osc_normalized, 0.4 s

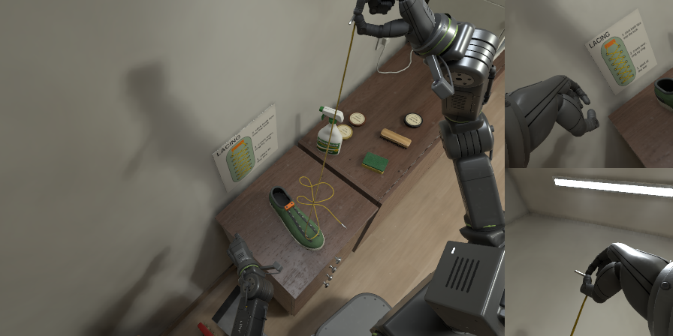R 476 -24 979, 71 69 -10, 14 0 99, 0, tips 14 32 91, 16 43 92, 6 37 56, -8 35 50, -18 34 45. L 535 242 252, 43 -21 -88, -90 2 -44, 4, tips 15 -27 90, 15 -52 91, 6 -36 62, -8 -34 55, -18 -33 50. Base. Camera 193 322 1295, 46 -22 -86, -59 -80 -10

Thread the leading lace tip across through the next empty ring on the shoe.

[-0.048, -0.588, -0.079, 0.000, 0.019, -0.010, 1.00, 0.005, 0.006, -0.005, 0.003, -0.012, -0.006, 0.000, 0.000, 0.000, 0.001, 0.003, -0.007, 0.000, 0.000, 0.000, 0.000, 0.000, 0.000, 0.000, 0.000, 0.000, 0.89, 0.000, 0.000, 0.000, 0.000, 0.000, 0.000, 0.000, 0.000, 0.000, 0.000, 0.000, 0.000, 0.000, 0.000, 0.000, 0.000, 0.000, 0.000]
